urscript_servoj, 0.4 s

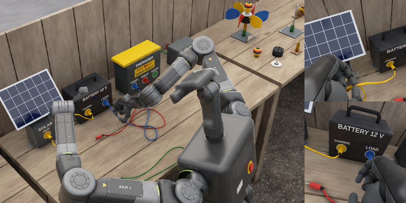R joints 130 41 -117 124 -126 69 -51, 543 -117 67, 25 34 -91, 88 -47 7, 10, tips 18 29 107, 17 66 108, 6 43 74, -10 40 66, -21 39 59. L joints 124 39 -96 87 100 -52 44, 622 82 187, -4 -42 -90, -97 25 -7, 0, tips 18 -38 106, 19 -53 108, 6 -45 63, -10 -43 56, -22 -42 51. Torso joints 155. Base. Camera -245 975 1236, 38 -68 -63, -87 -49 0
servoj([2.2696, 0.7111, -2.0346, 2.1559, -2.2001, 1.1956, -0.8929]) # right
rq_move(227) # right
set_thumb([0.018, 0.029, 0.107]) # right
set_index([0.017, 0.066, 0.108]) # right
set_middle([0.006, 0.043, 0.074]) # right
set_ring([-0.010, 0.040, 0.066]) # right
set_little([-0.021, 0.039, 0.059]) # right
servoj([2.1608, 0.6790, -1.6747, 1.5185, 1.7465, -0.9050, 0.7624]) # left
rq_move(255) # left
set_thumb([0.018, -0.038, 0.106]) # left
set_index([0.019, -0.053, 0.108]) # left
set_middle([0.006, -0.045, 0.063]) # left
set_ring([-0.010, -0.043, 0.056]) # left
set_little([-0.022, -0.042, 0.051]) # left
set_torso([0.155])
set_base([0.000, 0.000, 0.0000])

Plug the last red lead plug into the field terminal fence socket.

servoj([2.1607, 0.5078, -2.0280, 2.0160, -2.2796, 1.1517, -0.8239]) # right
set_thumb([0.018, 0.028, 0.106]) # right
set_index([0.017, 0.065, 0.108]) # right
set_little([-0.021, 0.040, 0.059]) # right
servoj([2.1818, 0.6808, -1.6830, 1.5233, 1.7569, -0.9058, 0.7648]) # left
rq_move(254) # left
set_thumb([0.019, -0.048, 0.101]) # left
set_index([0.022, -0.041, 0.101]) # left
set_middle([0.006, -0.045, 0.062]) # left
set_ring([-0.010, -0.042, 0.056]) # left
set_little([-0.021, -0.041, 0.051]) # left
set_torso([0.151])
